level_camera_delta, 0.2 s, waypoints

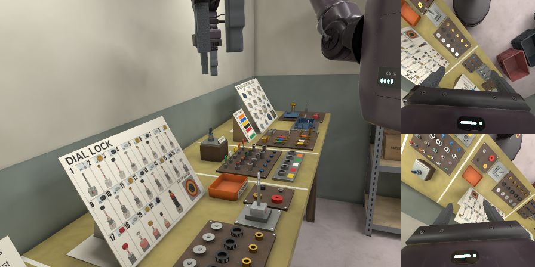R 23 71 957, 0 100 0, 31 0 -95, 73. L 24 -5 448, 0 100 0, 31 0 -95, 110. Base. Camera 471, -2 27 96, 100 6 0

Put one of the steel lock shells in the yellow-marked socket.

R528542522500501501465 L500500501500500500500 B500500500
